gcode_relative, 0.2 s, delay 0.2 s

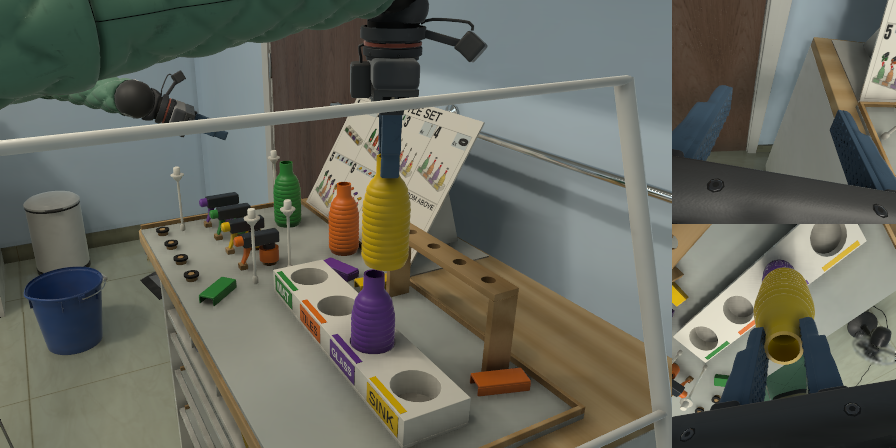R 894 -305 297, 0 0 -100, -11 -99 0, 26. L 649 503 151, 91 11 -41, 12 -99 0, 78. Base. Camera 751 -969 498, 11 92 -38, 99 -12 0

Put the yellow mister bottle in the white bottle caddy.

T1 G91 G1 X5.7 Y-27.7 Z-35.4 A0.0 B0.0 C0.0 S0.0
